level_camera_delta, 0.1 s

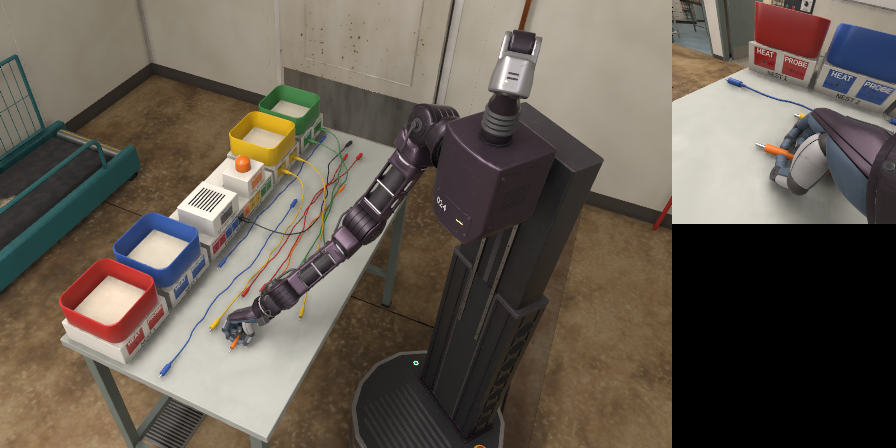R -212 1265 842, -20 88 -43, -90 0 43, 1, tips 15 27 90, 16 45 91, 6 37 57, -8 33 51, -17 33 46. Base. Camera 1262, 3 70 71, 100 -4 0

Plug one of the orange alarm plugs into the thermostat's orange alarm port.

R501489505500501500499t500507497i501493496m500500497r500500499l500500499 B500500500
